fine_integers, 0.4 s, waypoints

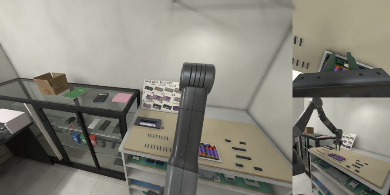R 577 -24 926, 0 0 -100, 61 -79 0, 32. Base. Camera -84 34 1552, 80 33 -50, 38 -93 0
57684,-2404,92563,29684,10150,-1,3175,0,0,0

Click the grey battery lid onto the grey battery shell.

59239,9161,92564,26896,16209,84,3175,0,0,0
